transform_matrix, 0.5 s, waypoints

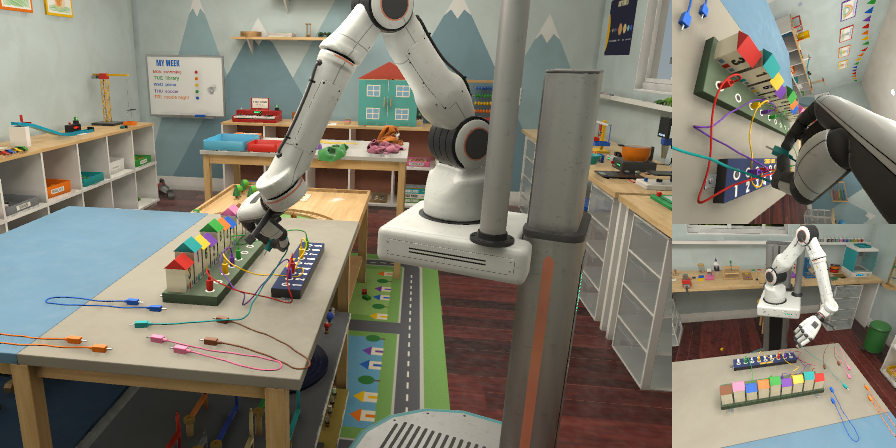R 456 180 896, 0 -61 -79, 96 -23 17, 0, tips 24 52 154, 26 81 156, 9 64 89, -14 61 79, -31 60 72. Base. Camera -274 1303 1338, 43 -86 -28, -89 -45 2
matrix: 0.284 0.959 -0.002 0.456 0.761 -0.227 -0.607 0.180 -0.583 0.171 -0.794 0.896; gripper: 0.000; thumb: 0.024 0.052 0.154; index: 0.026 0.081 0.156; middle: 0.009 0.064 0.089; ring: -0.014 0.061 0.079; little: -0.031 0.060 0.072
base: 0.000 0.000 0.000

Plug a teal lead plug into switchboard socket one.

matrix: 0.067 0.997 -0.034 0.435 0.599 -0.067 -0.798 0.135 -0.798 0.033 -0.602 0.828; thumb: 0.025 0.063 0.150; index: 0.028 0.071 0.151
